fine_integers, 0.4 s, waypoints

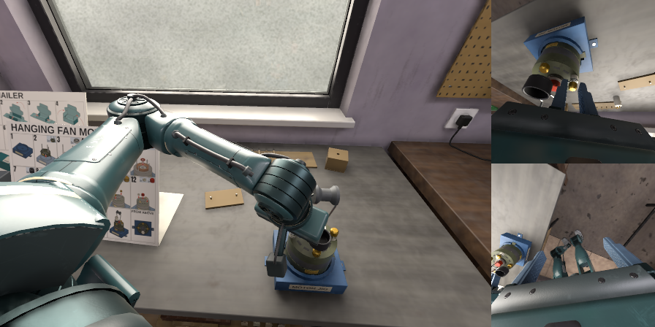R 351 -262 284, 1 0 -100, -37 -93 0, 110. L 384 116 148, 44 0 -90, -1 100 0, 21. Base. Camera 102 47 527, 66 44 -61, 55 -83 0
35110,-26164,28426,-30827,5983,-93,11000,38397,11645,14763,-95,26826,12,2115,0,0,0

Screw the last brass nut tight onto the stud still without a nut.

35089,-26130,28401,-30830,5982,-92,11000,38374,11735,14663,2517,26778,-509,15,0,-2,1
